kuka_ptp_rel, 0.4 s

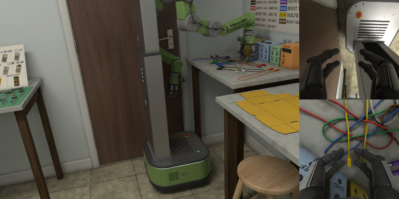R joints -16 6 52 42 136 125 17, 547 -61 872, -1 0 -100, -71 70 0, 22, tips 18 -19 146, 18 19 147, -18 19 147, -18 -19 147. L joints -9 -47 13 87 160 80 -105, 56 192 600, -25 0 -97, 0 -100 0, 50, tips 18 33 146, 18 -33 146, -18 -33 146, -18 33 146. Torso joints 744. Base. Camera -407 -1714 1305, 14 93 -35, 98 -19 -10

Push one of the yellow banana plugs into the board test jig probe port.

R: PTP_REL {A1 0.00, A2 0.33, A3 -0.99, A4 0.01, A5 0.62, A6 -1.02, A7 0.61}
R: GRIP(9.0)
R: SET_thumb({thumb_x 0.0, thumb_y 5.3, thumb_z 0.0})
R: SET_index({index_x 0.0, index_y -6.4, index_z 0.1})
R: SET_middle({middle_x 0.0, middle_y -6.5, middle_z 0.0})
R: SET_ring({ring_x 0.0, ring_y 6.5, ring_z 0.0})
L: GRIP(50.4)
